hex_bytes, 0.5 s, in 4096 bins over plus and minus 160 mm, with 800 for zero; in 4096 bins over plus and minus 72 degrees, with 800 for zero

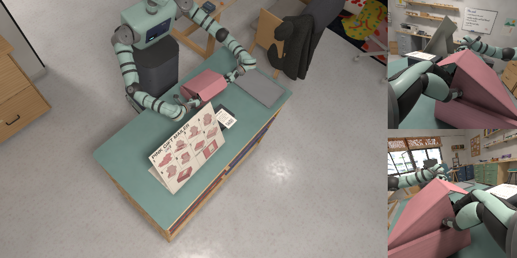R 80 1331 895, 10 52 85, 99 -13 -3, 4, tips 14 29 105, 17 46 106, 3 45 107. L 229 1329 1020, -85 53 6, 16 13 98, 4, tips 15 -28 105, 18 -44 106, 1 -46 106. Base. Camera 2239, 5 89 46, 100 -5 0

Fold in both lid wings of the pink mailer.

7F3806801800800800FFF7EF7F88028008008008008008007F87FB800800800800FFF7F780C80F8008008007F47F3802800800800
